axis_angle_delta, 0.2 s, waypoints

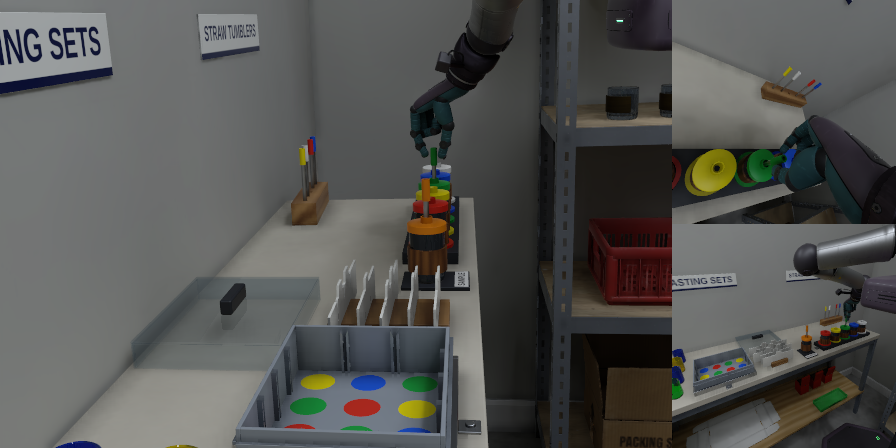R 429 -160 152, -3 -5 -100, 85 -52 0, 11, tips 15 29 125, 15 66 125, 7 44 67, -10 42 59, -22 41 53. Base. Camera 373 1251 385, 16 -95 -25, -99 -16 -5

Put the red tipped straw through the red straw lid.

position: 1.7 -1.2 3.1; rotation: 0.99 -0.13 0.00 0.2; gripper: 1.6; thumb: 0.0 -0.4 0.0; index: 0.0 0.3 0.0; middle: 0.0 0.0 0.1; ring: 0.0 0.0 0.3; little: 0.1 -0.2 0.3
base: 0.0 0.0 0.0
